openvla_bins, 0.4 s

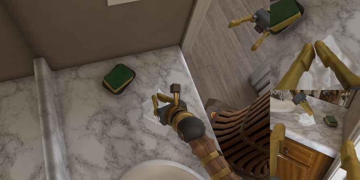R 376 -190 872, -84 52 -18, -55 -76 34, 100. L 76 29 842, -34 -36 87, 90 -38 20, 2. Camera 841, 3 -42 -91

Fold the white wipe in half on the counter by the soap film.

128 128 128 128 128 128 255 142 148 105 128 128 128 14
